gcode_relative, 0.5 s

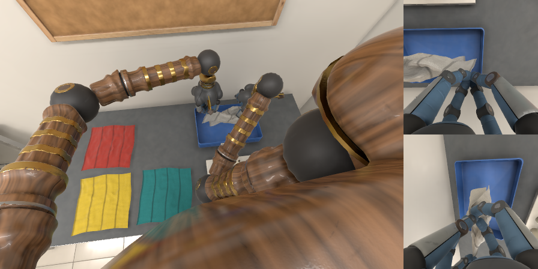R 433 -450 1047, 34 -13 -93, -35 90 -25, 0, tips 0 11 173, 14 -1 172, 0 30 176, -14 1 171. L 505 -272 1047, 0 0 -100, -39 92 0, 0, tips 0 9 179, 11 1 179, 1 -10 181, -8 -1 183. Base. Head -28 64. Camera 91 -32 1761, 38 -20 -90, -46 -89 0

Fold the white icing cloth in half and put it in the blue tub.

T1 G91 G1 X-36.4 Y-7.6 Z-27.2 A0.8 B1.5 C0.2 S0.0
T2 G91 G1 X-35.7 Y-7.5 Z-26.9
